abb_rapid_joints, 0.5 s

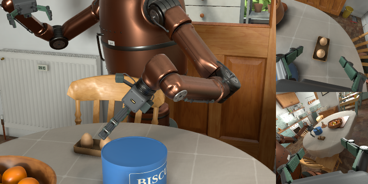R joints 42 41 -5 105 -72 80 -32, 506 -66 1120, 1 94 -35, 99 -7 -14, 138. L joints -13 48 40 97 -93 91 -63, 408 527 854, 44 -44 -78, -71 -71 0, 138. Torso joints 342. Camera 840 1631 1384, -41 -85 -33, -90 44 -1
T_ROB_R: MoveAbsJ [42.0,40.7,-5.4,104.7,-72.4,80.4,-32.2], vmax, fine, tool0;
T_ROB_R: g_MoveTo 138.0;
T_ROB_L: MoveAbsJ [-12.6,47.9,39.8,97.2,-92.9,91.3,-62.6], vmax, fine, tool0;
T_ROB_L: g_MoveTo 138.0;
Set_torso [342.5];

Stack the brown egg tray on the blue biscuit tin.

T_ROB_L: MoveAbsJ [-11.2,45.9,36.5,97.0,-95.6,89.0,-62.8], vmax, fine, tool0;
T_ROB_L: g_MoveTo 109.9;
